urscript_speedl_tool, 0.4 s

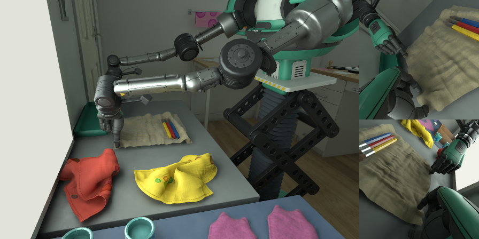R -244 344 836, -4 100 -1, 22 0 -98, 27, tips 15 18 124, 15 76 126, 6 44 74, -10 41 66, -21 39 59. L -196 348 635, -4 100 -1, 22 0 -97, 16, tips 15 -26 124, 15 -69 125, 7 -43 72, -10 -40 64, -21 -39 58. Base. Camera 1089, 1 39 92, 100 -2 0

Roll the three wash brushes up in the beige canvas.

speedl(in_tool([0.061, -0.002, -0.061, -0.01, 0.10, 0.00]), a=5) # right
rq_move(196) # right
set_thumb([0.001, 0.010, 0.000]) # right
set_index([0.000, -0.008, 0.000]) # right
set_middle([0.000, 0.000, 0.000]) # right
set_ring([0.000, 0.000, 0.000]) # right
set_little([0.000, 0.000, 0.000]) # right
speedl(in_tool([0.061, 0.006, -0.061, -0.01, 0.10, 0.00]), a=5) # left
rq_move(200) # left
set_thumb([0.000, 0.014, 0.000]) # left
set_index([0.002, -0.009, 0.000]) # left
set_middle([0.000, 0.000, 0.004]) # left
set_ring([0.000, 0.000, 0.005]) # left
set_little([-0.001, 0.000, 0.005]) # left
set_base([0.000, 0.000, 0.000])
